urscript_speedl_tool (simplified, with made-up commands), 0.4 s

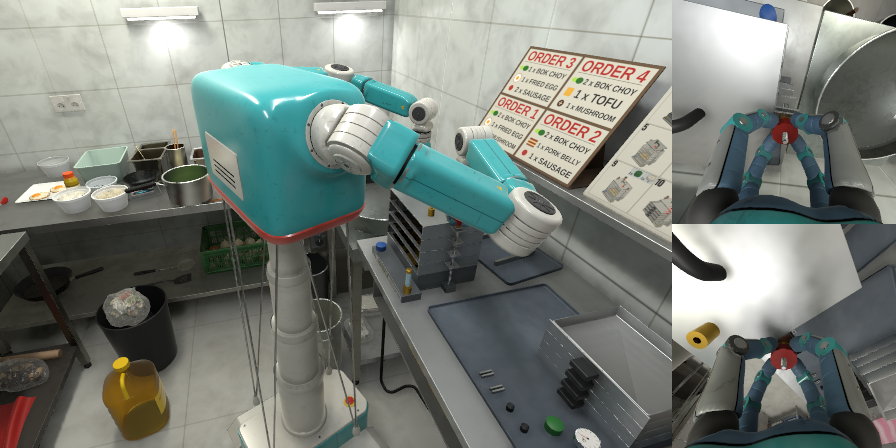R 314 508 852, 0 100 1, 41 0 -91, 22, tips 0 -18 122, 18 0 122, 0 18 122, -18 0 122. L 249 506 1113, 0 100 -1, -94 0 35, 22, tips 0 19 122, 17 0 122, 0 -17 122, -18 0 122. Base. Camera 746, -1 52 86, 100 2 0

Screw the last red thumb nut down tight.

right: speedl(in_tool([-0.001, 0.000, -0.001, 0.01, -0.02, -1.60]), a=5)
right: rq_move(183)
right: set_thumb([0.000, -0.019, 0.003])
right: set_index([0.024, 0.000, 0.002])
right: set_middle([0.000, 0.022, 0.003])
right: set_ring([-0.021, 0.000, 0.004])
left: speedl(in_tool([0.000, 0.001, 0.000, 0.00, -0.01, -1.58]), a=5)
left: rq_move(181)
left: set_thumb([0.000, 0.019, 0.003])
left: set_index([0.021, 0.000, 0.004])
left: set_middle([0.000, -0.026, 0.002])
left: set_ring([-0.021, 0.000, 0.002])
set_base([0.000, 0.000, 0.000])
